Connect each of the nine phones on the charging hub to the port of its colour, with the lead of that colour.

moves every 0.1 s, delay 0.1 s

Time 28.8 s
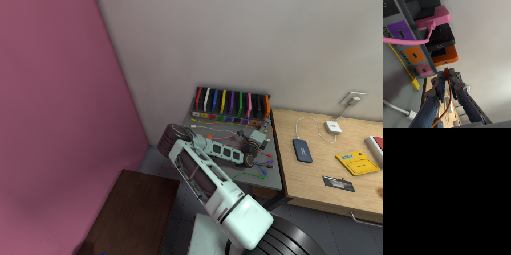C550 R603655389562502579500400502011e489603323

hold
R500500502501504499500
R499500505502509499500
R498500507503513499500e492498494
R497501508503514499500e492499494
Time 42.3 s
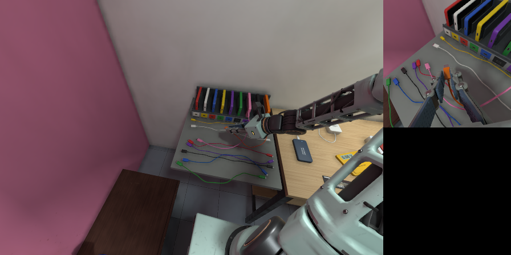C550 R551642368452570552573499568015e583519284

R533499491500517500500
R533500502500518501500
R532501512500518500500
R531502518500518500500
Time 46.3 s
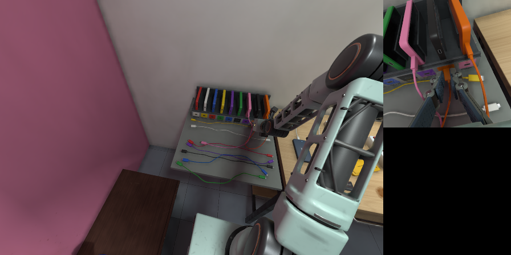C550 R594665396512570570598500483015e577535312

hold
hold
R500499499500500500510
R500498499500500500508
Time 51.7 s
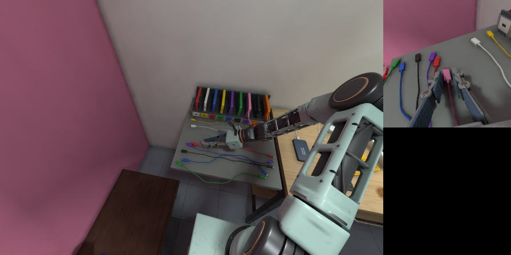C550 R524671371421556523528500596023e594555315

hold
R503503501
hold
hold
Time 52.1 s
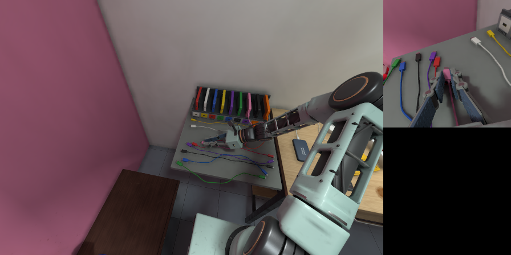C550 R524671371421557523528500596016e593554315

R502503501500500499500
R502502501
R504496501
R508485502501502498500
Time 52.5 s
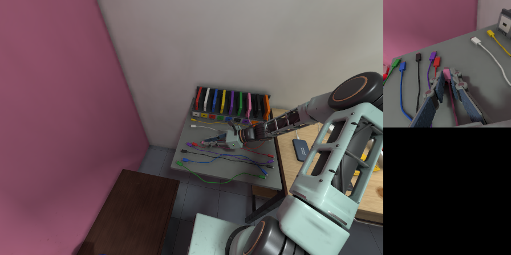C550 R525671371421557523528501596015e593553314

R510472501501506498500
R512464500501511498500e503466471
R515460497502514498500
R520460493503516498500
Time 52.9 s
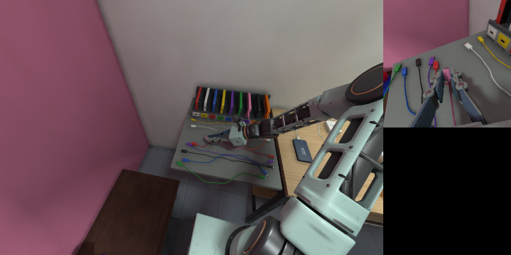C550 R529660371425559531537498593015e593543307

R525467488503517497500
R530475482502517497500
R533482478502517497500
R534489476502516498500
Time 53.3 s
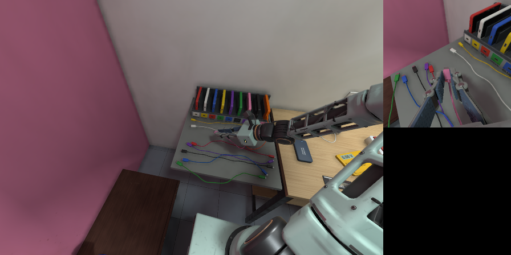C550 R541644365441561553562491578015e592524282

R536495477502516497500
R539497482503517497500e497488473
R540498491503517497500e497492482
R540499501502517497500e496495493
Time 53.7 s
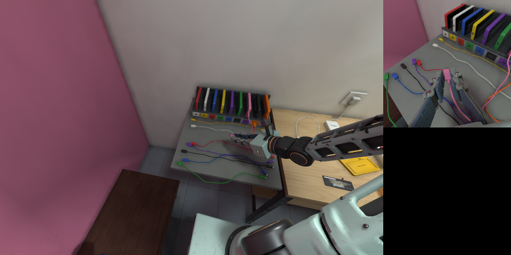C550 R556642356457561567577486562015e591520273

R539500511502517496500e496497502
R536502519502518496500
R534503522502518497500
R534502524502518496500
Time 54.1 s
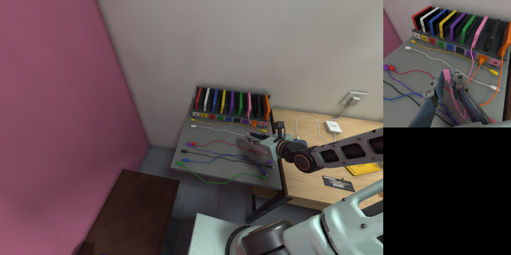C550 R574642361482560578591480536015e590519275

R534503525502518496500
R532505526503518496500
R530512526503518496500
R524521525503517497500
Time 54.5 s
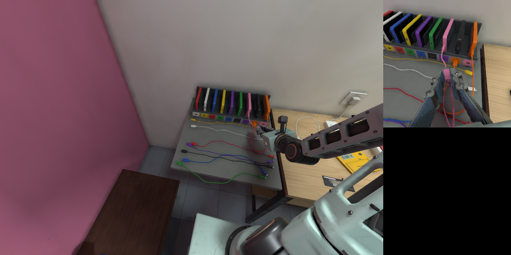C550 R589645372507557582596474510015e588523287

R517530524503517497500
R510539521502518497500
R508539520501514497500
R513530521501508498500e504534529
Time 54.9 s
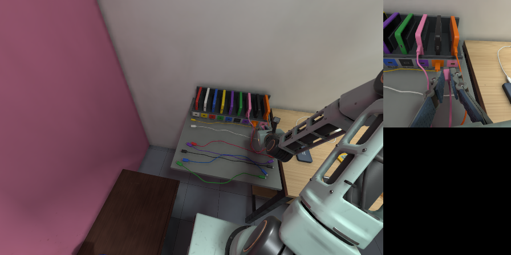C550 R596656381527554580595470487015e588534303

R517519520e508522513
R516509516e507511503
R510502510500500500500e504504500
R504500505
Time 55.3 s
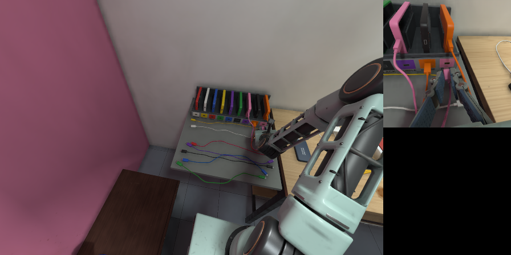C550 R603666389534552578593469480015e590545311

hold
hold
hold
hold
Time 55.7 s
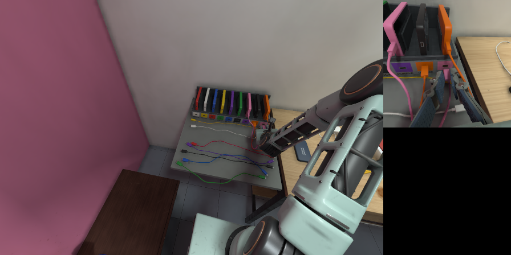C550 R604666390535552578593468480015e591546311

hold
hold
hold
hold
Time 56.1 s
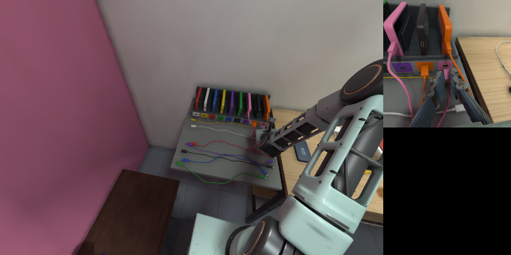C550 R604666390534552578593469480015e591545311

hold
hold
hold
hold
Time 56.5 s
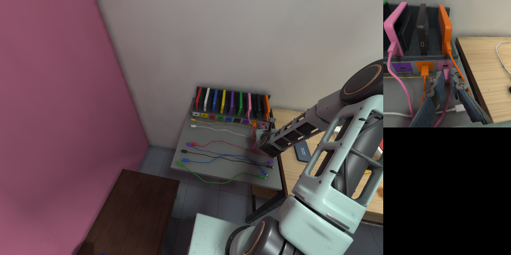C550 R604666390534552578593469480015e591545311

hold
hold
hold
hold
hold
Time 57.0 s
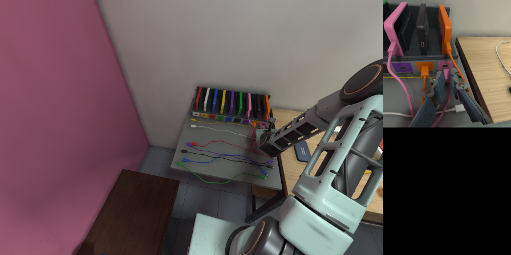C550 R604666390534552578593469480015e591545311

hold
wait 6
R501500500500500504500
R501500500501500508500
R502499500502500511500
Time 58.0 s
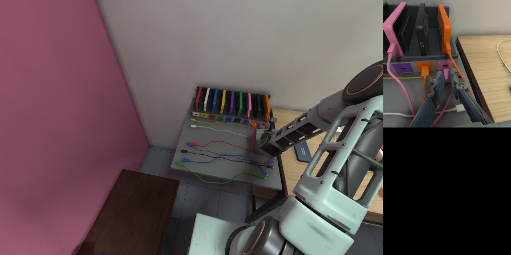C550 R604666390532554578594474480015e593545309

R502500501502499512500
R501500501502499511500
R501500501502500509500
R501500501501500506500
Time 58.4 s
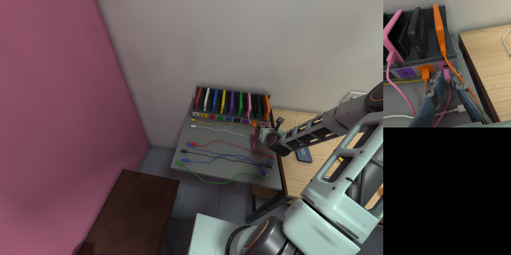C550 R605666390523556580597489480015e598545303

R500500503
R501500503
R501500504
R501500504
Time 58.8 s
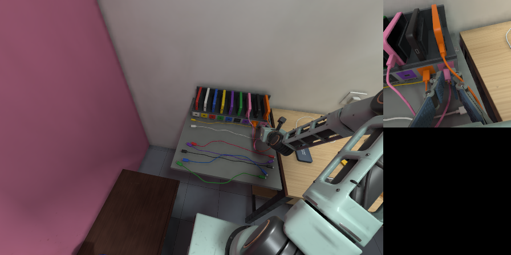C550 R605666391521556580598493480015e600546302

R501500506501500499500
R502499510
R503498513502500500500
R504497518
